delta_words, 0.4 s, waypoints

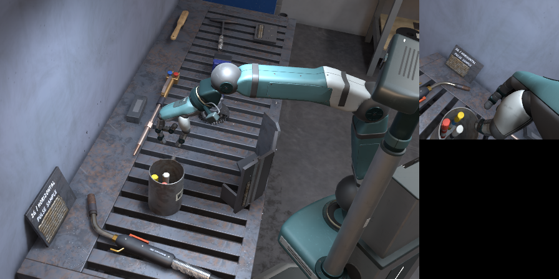R -14 861 921, -4 99 -12, -98 -1 21, 12, tips 15 28 124, 15 66 125, 7 44 74. Camera 1908, 7 67 74, 99 -10 0

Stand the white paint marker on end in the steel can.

done
